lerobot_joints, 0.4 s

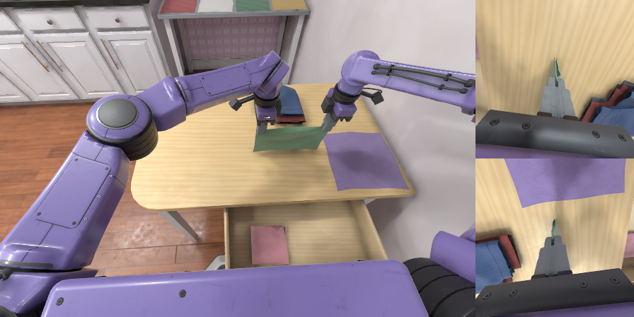R joints 124 51 43 92 -44 -85 -37, 539 -324 934, -1 1 -100, -100 0 1, 2. L joints 97 -8 78 54 72 101 121, 536 -103 935, 0 0 -100, 100 1 0, 3. Torso joints 731. Base. Head -3 58. Camera 119 -4 1432, 53 -3 -85, -5 -100 0
{"right_j1.pos": 124.1, "right_j2.pos": 50.6, "right_j3.pos": 43.0, "right_j4.pos": 92.1, "right_j5.pos": -43.7, "right_j6.pos": -84.6, "right_j7.pos": -36.8, "right_grip.pos": 3, "left_j1.pos": 97.0, "left_j2.pos": -8.4, "left_j3.pos": 77.9, "left_j4.pos": 54.2, "left_j5.pos": 72.4, "left_j6.pos": 100.6, "left_j7.pos": 120.8, "left_grip.pos": 3, "t1.pos": 730.6, "forward.pos": 0.0, "left.pos": 0.0, "turn_left.pos": 0.0, "pan.pos": -3.1, "tilt.pos": 58.0}

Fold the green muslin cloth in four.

{"right_j1.pos": 125.5, "right_j2.pos": 54.6, "right_j3.pos": 41.1, "right_j4.pos": 99.8, "right_j5.pos": -54.4, "right_j6.pos": -76.2, "right_j7.pos": -33.4, "right_grip.pos": 2, "left_j1.pos": 96.6, "left_j2.pos": -4.6, "left_j3.pos": 77.2, "left_j4.pos": 64.3, "left_j5.pos": 68.0, "left_j6.pos": 94.5, "left_j7.pos": 129.6, "left_grip.pos": 3, "t1.pos": 730.6, "forward.pos": 0.0, "left.pos": 0.0, "turn_left.pos": 0.0, "pan.pos": -3.1, "tilt.pos": 57.9}
